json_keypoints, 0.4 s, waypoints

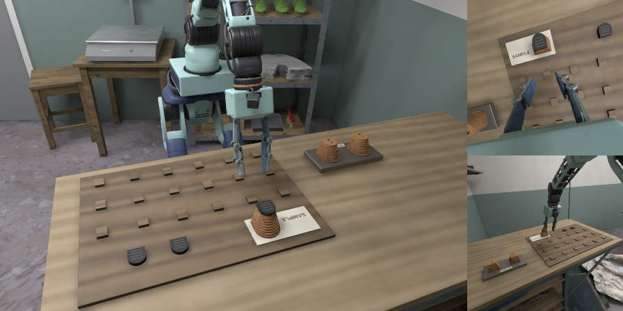R 681 -49 934, 29 1 -96, 1 -100 0, 53. Base. Camera 1287 -323 1407, -78 29 -56, 33 94 2
{"arm": {"points": [646.3, -49.5, 1049.1, 680.6, -12.4, 934.3, 681.4, -85.0, 934.0]}, "base": [0.0, 0.0, 0.000]}

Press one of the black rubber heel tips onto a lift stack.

{"arm": {"points": [676.1, -190.9, 1042.5, 727.4, -152.7, 934.7, 728.9, -225.3, 934.1]}}
